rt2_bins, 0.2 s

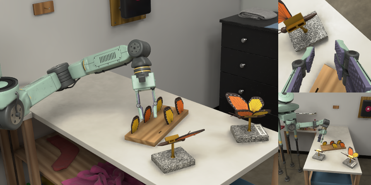R 730 53 157, 4 -50 -87, -98 15 -13, 36. Camera 534 -1388 852, 11 92 -39, 99 -13 -4

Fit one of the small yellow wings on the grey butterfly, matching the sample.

0 120 159 119 127 136 101 178
